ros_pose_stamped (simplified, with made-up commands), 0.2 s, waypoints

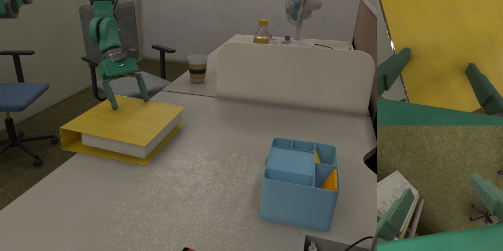R 406 -82 202, 0 0 -100, -34 -94 0, 104. L 359 541 82, 29 49 -82, 87 -49 2, 103. Base. Camera 1265 1071 475, -85 -32 -42, -35 94 0
right_pose: {position: {x: 0.4056, y: -0.0819, z: 0.2020}, orientation: {x: -0.985, y: 0.173, z: 0.001, w: 0.001}}
right_gripper: {position: 0.1040}
left_pose: {position: {x: 0.3590, y: 0.5409, z: 0.0823}, orientation: {x: -0.822, y: -0.486, z: -0.262, w: 0.142}}
left_gripper: {position: 0.1031}
base: {forward: 0.0000, left: 0.0000, turn_left: 0.000}

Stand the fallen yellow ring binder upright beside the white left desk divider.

right_pose: {position: {x: 0.4029, y: -0.0846, z: 0.2015}, orientation: {x: -0.985, y: 0.173, z: 0.000, w: 0.000}}
left_pose: {position: {x: 0.3140, y: 0.5235, z: 0.0642}, orientation: {x: -0.829, y: -0.493, z: -0.229, w: 0.129}}
left_gripper: {position: 0.1040}
